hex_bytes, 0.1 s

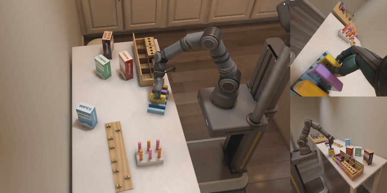R 82 1282 1100, 0 100 0, -20 0 -98, 16, tips 13 24 104, 18 52 105, 3 53 105. Base. Camera 1373, 0 76 65, 100 -1 0

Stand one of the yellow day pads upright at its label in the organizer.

800800800800800800FD4800800800800800800800800800800800800
